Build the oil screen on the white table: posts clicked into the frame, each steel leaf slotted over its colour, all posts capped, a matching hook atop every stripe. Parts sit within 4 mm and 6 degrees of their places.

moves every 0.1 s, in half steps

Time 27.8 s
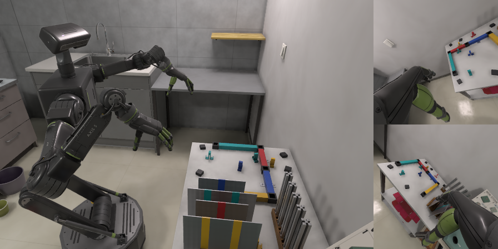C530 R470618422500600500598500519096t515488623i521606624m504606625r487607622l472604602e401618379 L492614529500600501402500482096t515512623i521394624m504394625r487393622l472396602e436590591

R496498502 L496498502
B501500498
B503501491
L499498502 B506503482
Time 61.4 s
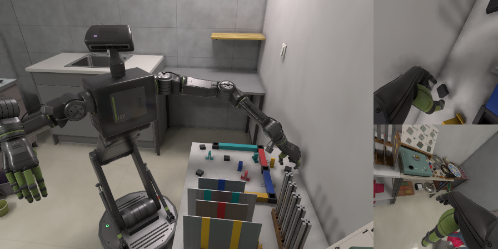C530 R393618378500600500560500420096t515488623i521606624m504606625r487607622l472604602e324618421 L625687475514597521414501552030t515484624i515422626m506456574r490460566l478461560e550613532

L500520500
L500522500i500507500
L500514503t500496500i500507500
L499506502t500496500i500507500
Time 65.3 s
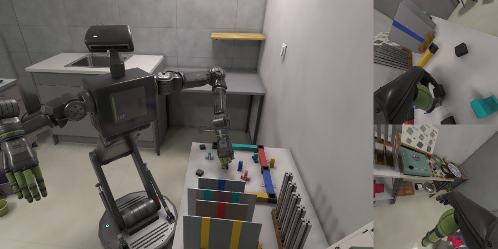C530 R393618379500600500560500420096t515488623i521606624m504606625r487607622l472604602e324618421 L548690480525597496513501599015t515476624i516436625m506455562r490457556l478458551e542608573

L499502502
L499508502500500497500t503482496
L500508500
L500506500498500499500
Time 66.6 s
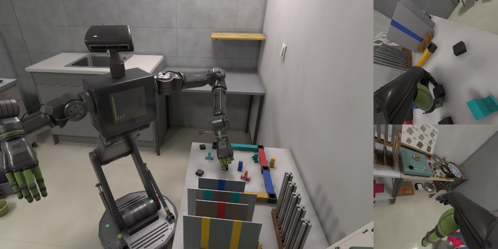C530 R393618379500600500560500420096t515488623i521606624m504606625r487607622l472604602e324618421 L547692480527596495513502599021t516480624i516431626m506456563r490457556l478458551e542608572

Lt499504500i500493500m500502507r500501505l500501504
Lt499500500m500501507r500501503l500501503
Li499500500m500500505r500500506l500501506
L500498500m500499504
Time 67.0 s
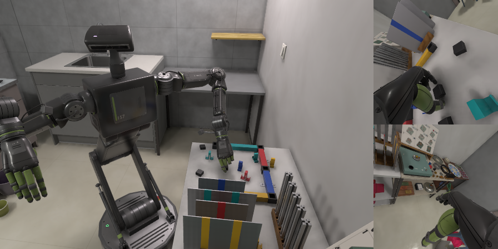C530 R393618379500600500560500420096t515488623i521606624m504606625r487607622l472604602e324618421 L547692480527596495513502599028t515484624i516424626m506457572r490459561l478460555e542608572

L500490500r500501505
L500476500r500500502
L500468500
L500466500
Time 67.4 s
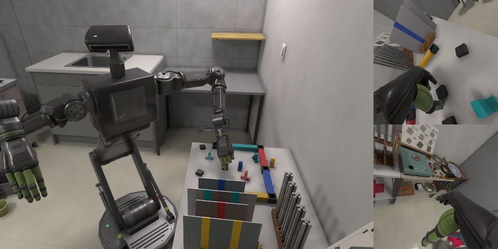C530 R393618379500600500560500420096t515488623i521606624m504606625r487607622l472604602e324618421 L547688480527596495513502599028t515483624i515423625m506456574r490460566l478461559e542608574

L499472502
L499486502
hold
hold
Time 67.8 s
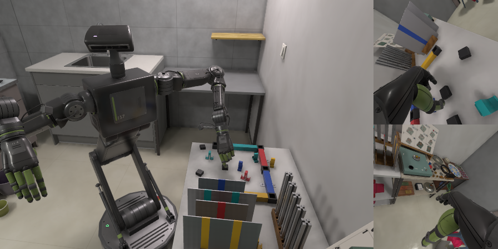C530 R393618379500600500560500420096t515488623i521606624m504606625r487607622l472604602e324618421 L547684480527596495513502599028t515483624i515423625m506456574r490460566l478461559e541607575

L513486500500502500500t500495500i500506500
L527474501498504499500
L552468501500508497500i500506500
L576472502500510497500t500496500i500504500
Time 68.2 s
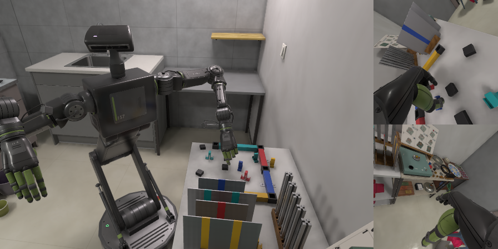C530 R393618379500600500560500420096t515488623i521606624m504606625r487607622l472604602e324618421 L553680480528596494516502599021t515479624i515429626m506456574r490460566l478461559e540606577

L593478503498510496500t500496500
L602482505498510496500t500496499i501505499e511492486
L606488510498510496500t500498500i500501500e514494478
L608494514498510496500e515498474
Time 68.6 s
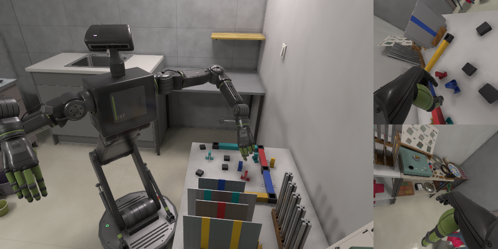C530 R393618379500600500560500420096t515488623i521606624m504606625r487607622l472604602e324618421 L575676481530595491522502597015t516475624i516433625m506456574r490460566l478461559e542605574

L607500518501508496500e517502465
L605500517501506496500e519502459
L598504514501504496500
L590508510501504496500
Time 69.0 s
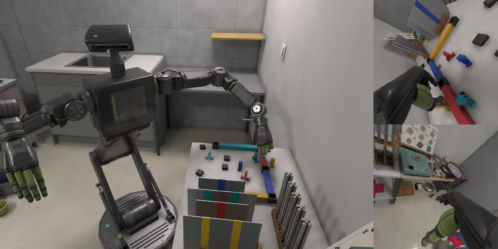C530 R393618379500600500560500420096t515488623i521606624m504606625r487607622l472604602e324618421 L597677484531594490527501596016t516475624i515431626m506456574r490460566l478461559e546606565

L567514508
L542516507
L519510505
hold
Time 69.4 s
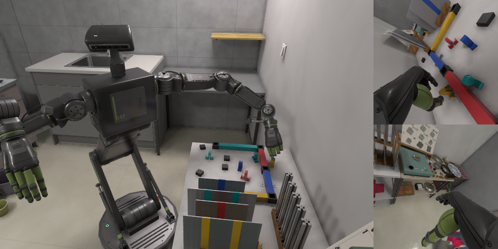C530 R393618378500600500560500420096t515488623i521606624m504606625r487607622l472604602e324618421 L608680485532594490528501596016t516475624i515431626m506456574r490460566l478461559e548609558

hold
hold
hold
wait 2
L499496502
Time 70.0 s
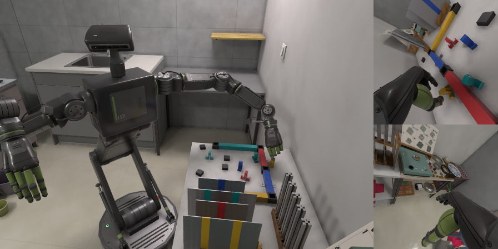C530 R393618379500600500560500420096t515488623i521606624m504606625r487607622l472604602e324618421 L608680485532594490528501596016t516475624i515431626m506456574r490460566l478461559e548609558

hold
hold
hold
L499512502501502498500t499495500i500506500
L500524503500504497500
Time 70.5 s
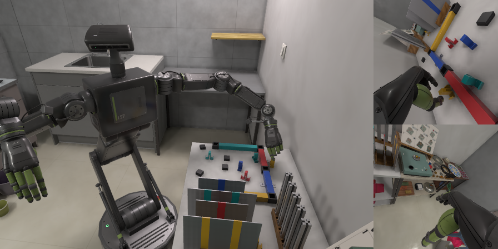C530 R393618379500600500560500420096t515488623i521606624m504606625r487607622l472604602e324618421 L608681485533594490528500596015t515474624i515432626m506456574r490460566l478461559e548609558

L500524503i500506500
L500516503t500496500i500506500
Lt500496500i500506500
Lt500496500i501506500
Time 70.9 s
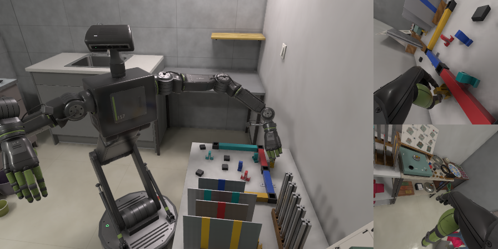C530 R393618379500600500560500420096t515488623i521606624m504606625r487607622l472604602e324618421 L608685486533594489530500596005t515469624i515440626m506456574r490460566l478461559e548611556

Lt500495500i501507500
Lt500495500i501507500
Lt501497499i501505498
Lt501492497i501508496m500500498r500500498l501499499
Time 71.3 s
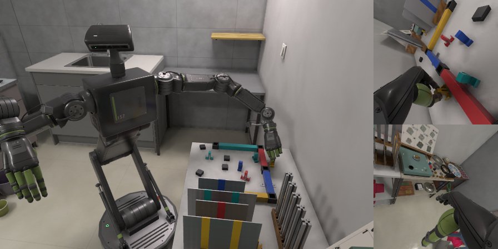C530 R393618379500600500560500420096t515488623i521606624m504606625r487607622l472604602e324618421 L608685485533594489530501596002t515467625i516445627m506456574r490460566l478461559e548611557

L499488502t502487495i502511495m500500497r500500497l501499497
L499476502500504500500i502509495m500500497
L497466500500512500500t501485496i502513495m500500497r500500497
L493462502500518500500t501487497m500500497r500500497l501500498
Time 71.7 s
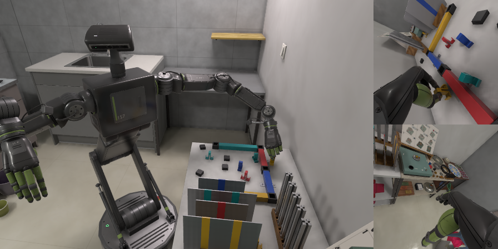C530 R393618379500600500560500420096t515488623i521606624m504606625r487607622l472604602e324618421 L608681485533594488533500594000t515466624i516444626m506456571r490460563l479460556e548610557

L480458503500526497500
L468458503500532497500m500500497r500500497l500500498
L450464503500536500500
L436476502500536500500m500500497r500499497l500500498e495484524
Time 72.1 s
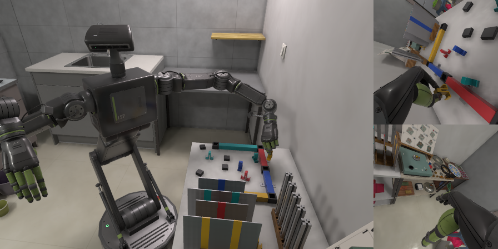C530 R393618379500600500560500420096t515488623i521606624m504606625r487607622l472604602e324618421 L601673486531593481553500585001t515466625i516444626m506456567r490460559l479460554e547608560

L427492500500534500500
L422506501500534500500m500500497r500499498l500499498
L427520507500536500500
L436526514502536501500
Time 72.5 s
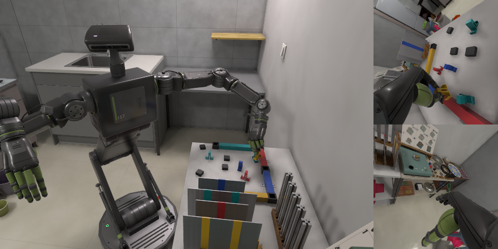C530 R393618379500600500560500420096t515488623i521606624m504606625r487607622l472604602e324618421 L585674486526593474573499568001t515466625i516444626m507456564r490459557l478460552e546606565

L446524525500536503500t502487496m500499498r499499499l500499499
L455518533500534503500
L462514537502534501500
L466512535502536501500
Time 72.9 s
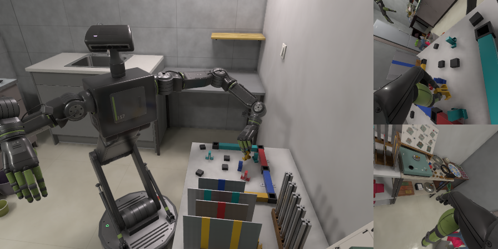C530 R393618379500600500560500420096t515488623i521606624m504606625r487607622l472604602e324618421 L575679492517593469588499547001t515466625i516444626m507455563r490458556l478459551e545607568

L473516532500534503500
L481518525500528503500
L488516516502522501500
L494514508500516500500
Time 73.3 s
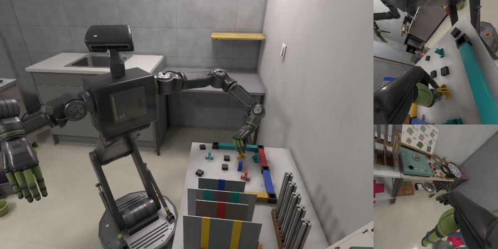C530 R393618379500600500560500420096t515488623i521606624m504606625r487607622l472604602e324618421 L570683497509594466596500527001t515466625i516444626m507455562r490458556l478459551e545608567

L498508503500508500500
hold
hold
hold
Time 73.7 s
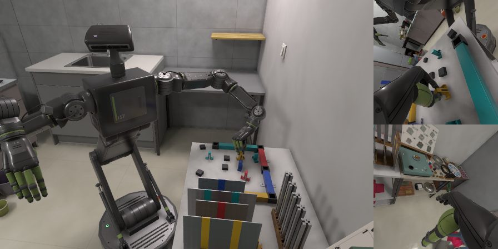C530 R393618379500600500560500420096t515488623i521606624m504606625r487607622l472604602e324618421 L570684498508594466597500523001t515466625i516444626m507455562r490458556l478459551e545609566

L500502500
L500506500498500499500
L500506500
L499504502
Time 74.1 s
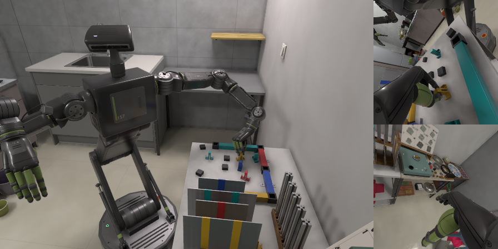C530 R393618379500600500560500420096t515488623i521606624m504606625r487607622l472604602e324618421 L570685498508593465597500523001t515466625i516444626m507455562r490458556l478459551e545609566

hold
hold
hold
Lt501493498i501507498
Lt499500500i500501500
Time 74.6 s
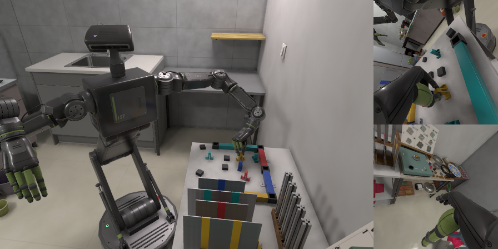C530 R393618379500600500560500420096t515488623i521606624m504606625r487607622l472604602e324618421 L570685498508593465597500523001t515466625i516444626m507455562r490458556l478459551e545609566

Lt500502500i500498500
Lt500504500i499496500
Lt501510500i499488499m500500502r500501502l500501501
Lm500503504l500501504
